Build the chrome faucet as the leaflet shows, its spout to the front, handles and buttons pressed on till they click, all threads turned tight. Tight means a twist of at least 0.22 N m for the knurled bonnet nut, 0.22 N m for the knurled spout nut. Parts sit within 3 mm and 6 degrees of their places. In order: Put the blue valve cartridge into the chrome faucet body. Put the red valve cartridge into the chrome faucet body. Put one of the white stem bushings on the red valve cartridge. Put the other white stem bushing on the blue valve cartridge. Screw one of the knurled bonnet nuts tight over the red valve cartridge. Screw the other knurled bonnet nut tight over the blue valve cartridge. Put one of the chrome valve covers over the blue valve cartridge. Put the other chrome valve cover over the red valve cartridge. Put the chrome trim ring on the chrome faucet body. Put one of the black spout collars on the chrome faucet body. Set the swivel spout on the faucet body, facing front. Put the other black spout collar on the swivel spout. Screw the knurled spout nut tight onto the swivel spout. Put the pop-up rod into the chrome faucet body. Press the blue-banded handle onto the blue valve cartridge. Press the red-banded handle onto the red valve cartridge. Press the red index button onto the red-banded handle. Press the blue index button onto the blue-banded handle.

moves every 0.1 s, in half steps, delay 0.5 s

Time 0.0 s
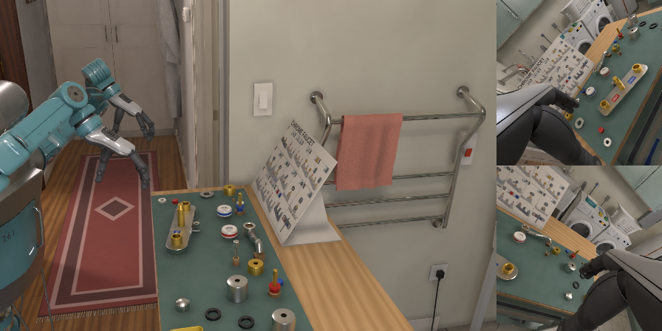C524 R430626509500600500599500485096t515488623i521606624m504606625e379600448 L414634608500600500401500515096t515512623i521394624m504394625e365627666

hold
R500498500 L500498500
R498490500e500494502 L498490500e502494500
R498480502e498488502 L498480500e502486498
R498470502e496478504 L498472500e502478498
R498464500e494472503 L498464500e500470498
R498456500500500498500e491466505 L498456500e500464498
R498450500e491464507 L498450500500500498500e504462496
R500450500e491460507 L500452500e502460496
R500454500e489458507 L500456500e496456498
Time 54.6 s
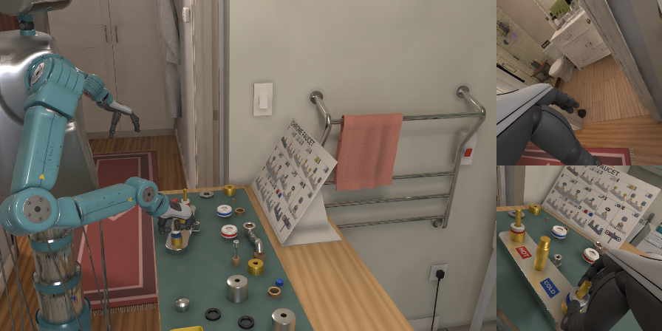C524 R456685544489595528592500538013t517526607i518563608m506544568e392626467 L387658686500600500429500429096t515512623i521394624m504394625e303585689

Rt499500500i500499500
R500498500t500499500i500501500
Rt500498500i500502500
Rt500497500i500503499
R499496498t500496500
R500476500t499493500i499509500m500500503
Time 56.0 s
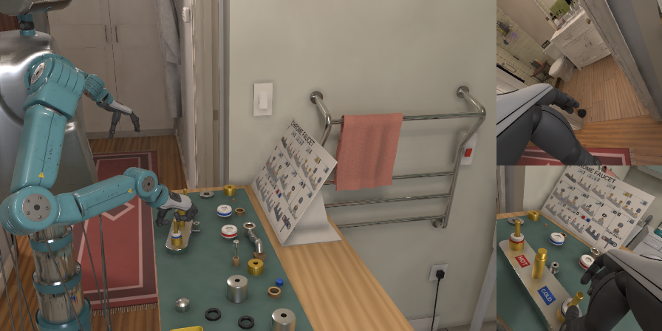C524 R456672545489595528592499538025t516519607i517574608m506544573e394624465 L387658686500600500429500429096t515512623i521394624m504394625e303585689

hold
hold
hold
Rt501499503i500503505m500500504
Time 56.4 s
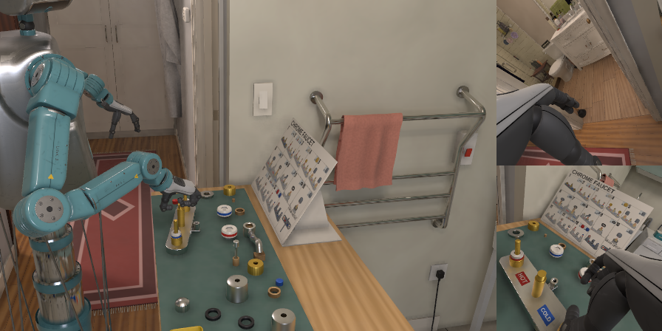C524 R458667550489595528592500538024t516519607i517574608m506544574e398627468 L387658686500600500429500429096t515512623i521394624m504394625e303585689

Rt501491512i501513514m499502521
Rt502480516i503524516m498522542
Rt498473512i505525510m500555544
Rt499478504i505514503m501553528
Rt500489501i505504501m502536510
Rt499496500i503503499m501518500
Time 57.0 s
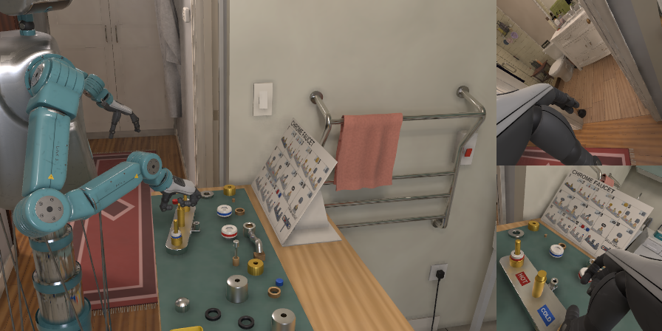C524 R458667550489595528592499538026t516518609i516576611m506543577e398627468 L387658686500600500429500429096t515512623i521394624m504394625e303585689

Rt499498499
Rt499499500
R501500504t500504501i500499500m500497500
R508498525498496499500t500510502i500494500m500490500
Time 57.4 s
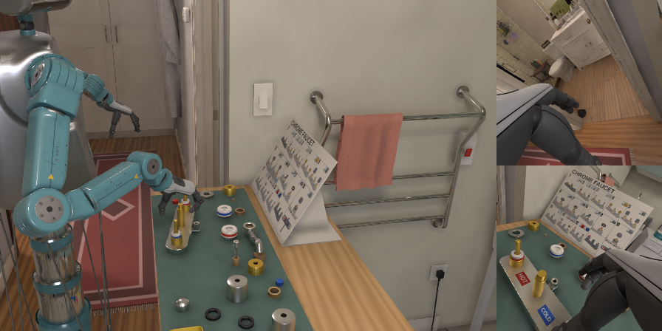C524 R458667550489595528592499538092t516491623i521603625m506594625e398627468 L387658686500600500429500429096t515512623i521394624m504394625e303585689

R519498551496492499500t500514501i500491499m500487500
R531498579493486498500t500512501m500488500
R537498596491484496500i501492499m500488500
R539498603490484494500m500495500
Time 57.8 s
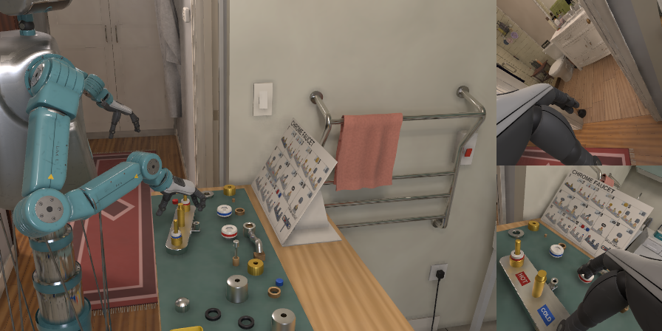C524 R458667550489595528592499538096t515488623i523602626m506606625e398627468 L387658686500600500429500429096t515512623i521394624m504394625e303585689

R540500605490482494500t500501498i500494500m500495500
R538506606490482494500t500506499i500495500m500497500
R539514603492484494500t500499500i500497500
R537518604492484494500t499499499
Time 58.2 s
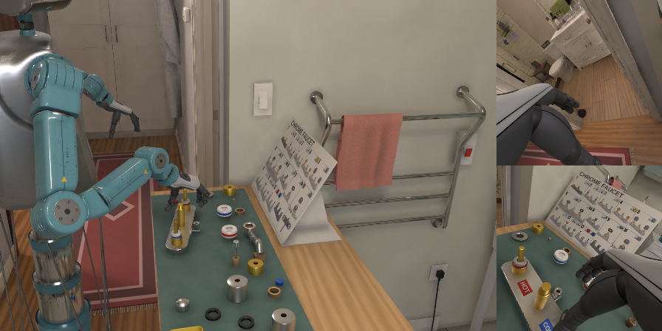C524 R463667562488596524590500545073t515503627i523591625m506591625e411634480 L387658686500600500429500429096t515512623i521394624m504394625e303585689

R537522602492482494500t499503500
R537524602494482491500t500504500i500498500m500499500
R539526602494484491500t500502500i500499500
R537526602494484493500t500501500
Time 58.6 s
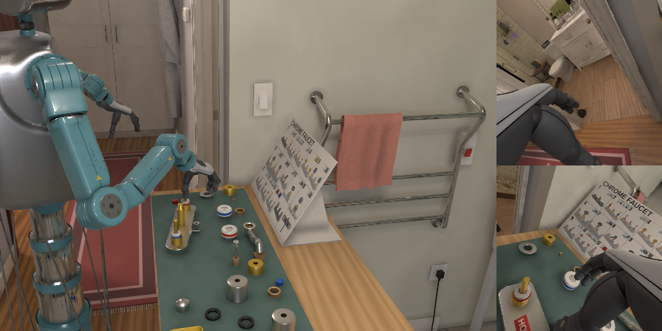C524 R471668584490598515583500555062t516507625i524584625m506585625e425639502 L387658686500600500429500429096t515512623i521394624m504394625e304585689

R536528600494484493500t500505500i500498500m500497500e541458593
R536530598496484491500t500501500i499500500m500499500e537450594
R537532594496484491500t500501500i500501500m500501500
R529528579497488495500
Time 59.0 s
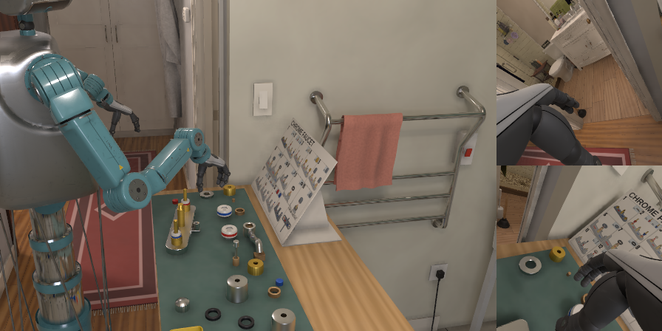C524 R479673605493599508576500565059t515509625i524583625m506584625e434636523 L387658686500600500429500429096t515512623i521394624m504394625e304585689

R521520559499492496500
R510512530499496498500
R504506509499498498500
R500502500
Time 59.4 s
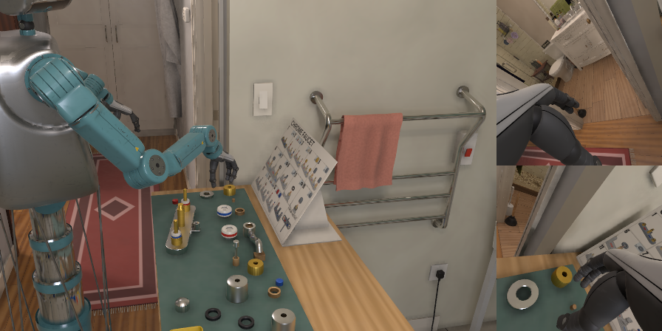C524 R487679626498600502567500574056t515511625i523582625m506582625e441626544 L387658686500600500429500429096t515512623i521394624m504394625e304585689

R500500500502500499500
hold
R500510500
R499524498
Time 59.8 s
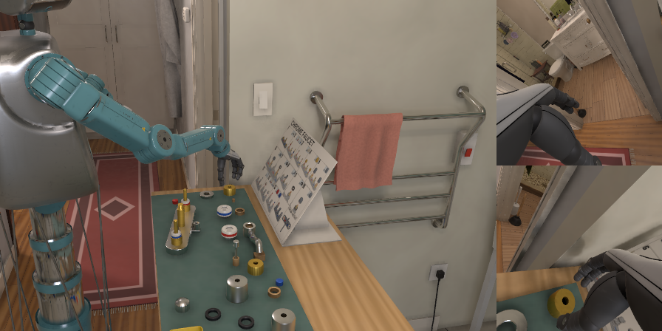C524 R491683636500600499563501578057t515511625i524583625m506583625e441619555 L387658686500600500429500429096t515512623i521394624m504394625e304585689

R499532498
R500532500e502490514
R500528500e504486514
R500522500e502488514
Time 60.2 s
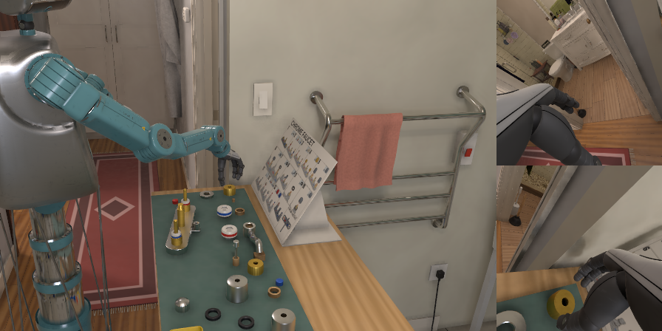C524 R491683636500600500563500578057t515511625i524583625m506584625e441620555 L387658686500600500429500429096t515512623i521394624m504394625e304585689

R500516500
hold
hold
hold
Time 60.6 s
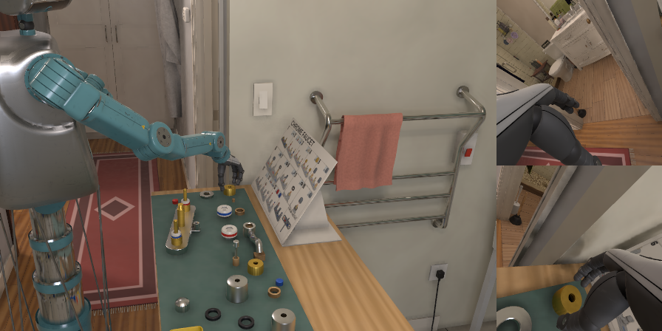C524 R491689636500600500563500578057t515511625i524583625m506584625e441618558 L387658686500600500429500429096t515512623i521394624m504394625e303585689

Rt500502500i500497500m500497500
Rt500504500i500495500m500495500
Rt500504500i500495500
Rt500504500i500495500m500495500
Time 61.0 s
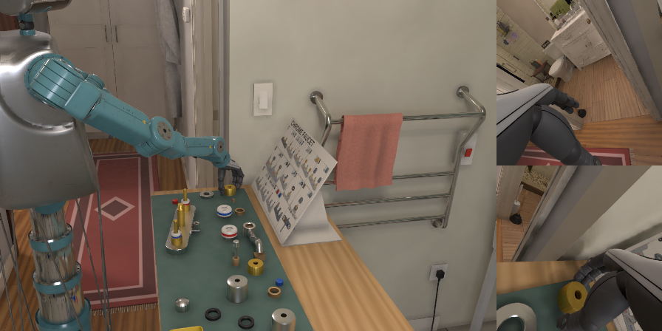C524 R491692636500600500563500578057t515511625i524583625m506584625e440616560 L387658686500600500429500429096t515512623i521394624m504394625e303585689

Rt500504500i500495500m500495500
Rt500504500i500495500m500495500
Rt500504500i500495500m500495500
Rt500504500i500495500m500495500
Rt500500499i500498500m501500500
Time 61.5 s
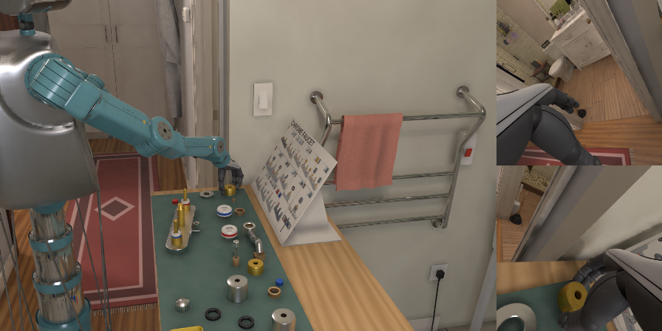C524 R491692636500600500563500578048t515515625i524578625m506578625e440617559 L387658686500600500429500429096t515512623i521394624m504394625e303585689

Rt500506499m500498499
Rt501513498i499496499m500496498
Rt501517497i499494499m500493498
R499496498i499493498m500493498
R494476493500498500500t501516497i499492498m500492498
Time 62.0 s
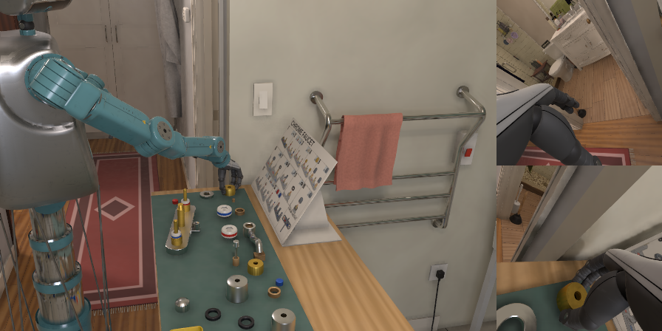C524 R491692636500600500563500578039t515518625i524572625m506573626e441617559 L387658686500600500429500429096t515512623i521394624m504394625e303585689

R488456485500494500500
R472446464500486500500
R457446445500480500500
R445446432500474500500
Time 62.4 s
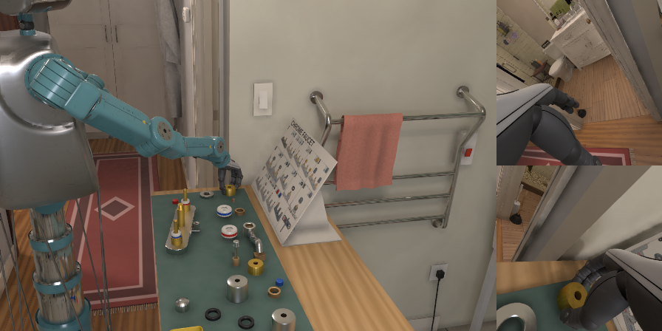C524 R491692635500600500563500578037t515520624i524572625m506573625e441617559 L387658686500600500429500429096t515512623i521394624m504394625e303585689

R439446425500470500500e519516390
R436446421501468502500
R436450420499468502500
R435452418499468502500
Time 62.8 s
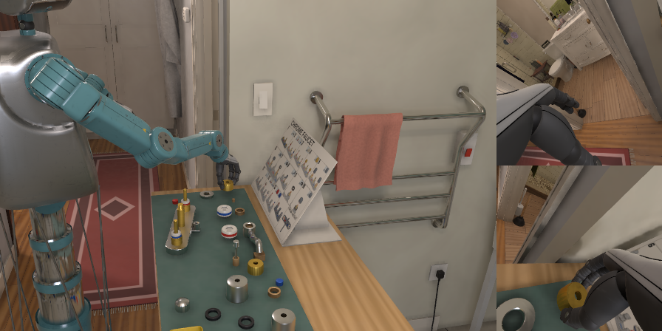C524 R487683630500600500558500582037t515520624i524572625m506572625e444625542 L387658686500600500429500429096t515512623i521394624m504394625e303585689

R433456418499468502500
R440462427501472502500
R454472442501478502500
R472484464499486502500
